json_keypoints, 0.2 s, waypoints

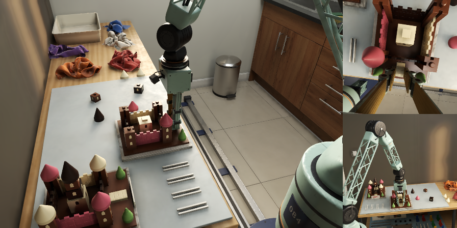R 417 -429 837, 0 0 -100, 0 -100 0, 28. Base. Camera 646 322 1454, -23 -77 -60, -96 28 0
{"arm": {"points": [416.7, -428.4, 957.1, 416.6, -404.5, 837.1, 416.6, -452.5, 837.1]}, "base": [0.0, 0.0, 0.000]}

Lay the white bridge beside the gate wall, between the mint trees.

{"arm": {"points": [416.7, -428.4, 957.3, 416.7, -398.5, 837.3, 416.7, -458.7, 837.4]}, "base": [0.1, 0.1, 0.000]}
